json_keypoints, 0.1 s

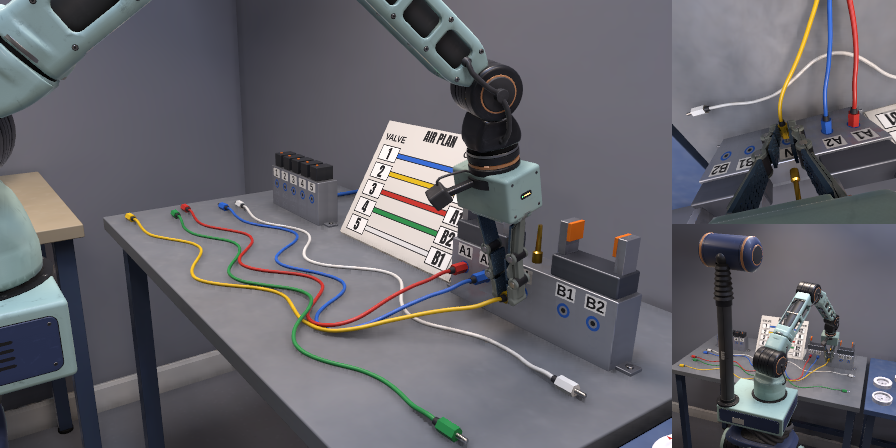R 650 -151 72, 25 1 -97, 0 100 1, 15. Base. Camera 17 -694 422, 52 80 -31, 84 -54 0
{"arm": {"points": [619.3, -151.8, 187.8, 649.6, -168.8, 71.6, 649.7, -133.4, 71.8]}, "base": [0.0, 0.0, 0.000]}

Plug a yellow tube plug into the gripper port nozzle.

{"arm": {"points": [623.8, -151.8, 187.6, 654.4, -161.0, 71.5, 654.4, -141.0, 71.7]}}
